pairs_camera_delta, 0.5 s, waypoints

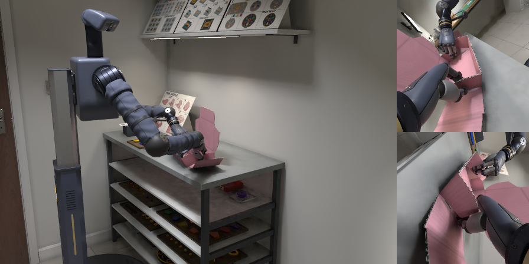R 29 155 1865, 49 74 46, -41 -27 87, 0, tips 13 40 124, 24 53 125, 6 53 125, -10 43 56, -22 42 51. L -107 90 2041, 11 98 13, -49 -6 87, 0, tips 14 -40 123, 23 -52 125, 6 -53 125, -10 -43 56, -22 -42 51. Base. Camera 1457, 0 -97 -23

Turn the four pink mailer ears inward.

R: position x=+1 y=+10 z=+1 rotation rx=-0.8 ry=-0.1 rz=+0.4 thumb thumb_x=+4 thumb_y=+20 thumb_z=-8 index index_x=-2 index_y=-9 index_z=-4 middle middle_x=-1 middle_y=-8 middle_z=-4 ring ring_x=+0 ring_y=+0 ring_z=+0 little little_x=+0 little_y=+0 little_z=+0 | L: position x=-16 y=-10 z=-9 rotation rx=+5.3 ry=+0.4 rz=-6.0 thumb thumb_x=+1 thumb_y=-3 thumb_z=-1 index index_x=+0 index_y=+1 index_z=+0 middle middle_x=+1 middle_y=+3 middle_z=-1 ring ring_x=+0 ring_y=+0 ring_z=+0 little little_x=+0 little_y=+0 little_z=+0 | base forward=+0 left=+0 turn_left=+0.0
